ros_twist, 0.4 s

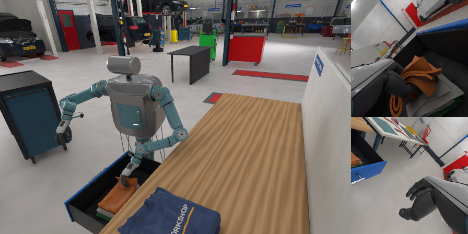R 493 -257 933, 0 0 -100, 100 0 0, 36, tips 15 21 125, 21 72 125, 4 73 125. L 503 167 713, 23 -3 -97, -96 12 -24, 2, tips 20 -39 123, 21 -58 125, 4 -54 125. Base. Camera 1226 785 1623, -83 -33 -45, -35 94 -3

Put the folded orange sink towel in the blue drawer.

right_twist: {linear: {x: 0.000, y: 0.000, z: 0.000}, angular: {x: 0.00, y: 0.00, z: 0.00}}
right_gripper: {position: 0.036}
right_thumb: {thumb_x: 0.000, thumb_y: 0.000, thumb_z: 0.000}
right_index: {index_x: 0.000, index_y: 0.000, index_z: 0.000}
right_middle: {middle_x: 0.000, middle_y: 0.000, middle_z: 0.000}
left_twist: {linear: {x: -0.001, y: 0.000, z: -0.031}, angular: {x: -0.01, y: -0.13, z: -0.01}}
left_gripper: {position: 0.000}
left_thumb: {thumb_x: 0.000, thumb_y: 0.000, thumb_z: 0.000}
left_index: {index_x: 0.000, index_y: 0.000, index_z: 0.000}
left_middle: {middle_x: 0.000, middle_y: 0.000, middle_z: 0.000}
cmd_vel: {linear: {x: 0.000, y: 0.000}, angular: {z: 0.000}}
